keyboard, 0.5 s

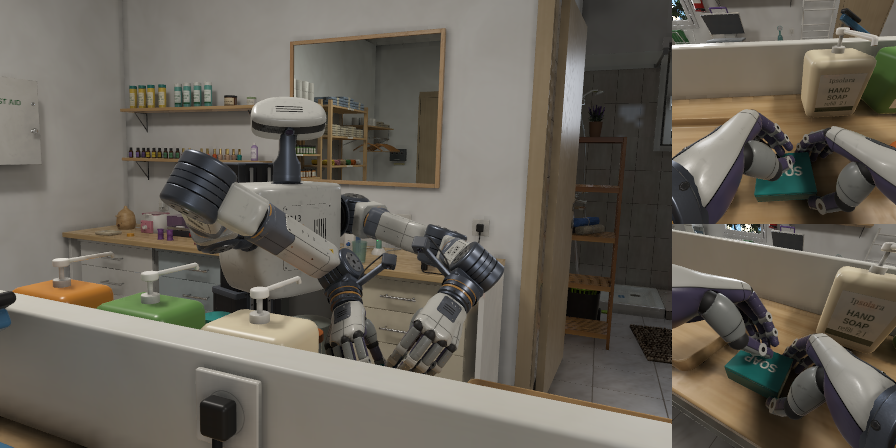R 75 369 858, 44 85 -28, -34 -13 -93, 58, tips 15 10 124, 21 85 125, 4 81 126, -12 77 122, -27 78 109. L 101 331 827, -59 81 3, 20 11 97, 5, tips 15 -37 124, 21 -57 125, 4 -57 125, -12 -56 121, -28 -59 110. Base. Camera 390, 0 13 99, 100 -2 0

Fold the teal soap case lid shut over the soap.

R> r1 w1 z2 thumb 1 -6 0 index -1 4 0 middle 0 5 0 ring 0 2 0 little 0 2 0 L> d3 r21 z59 thumb 0 36 0 index 0 -31 1 middle 0 -32 1 ring 0 -40 -3 little 0 -31 -1
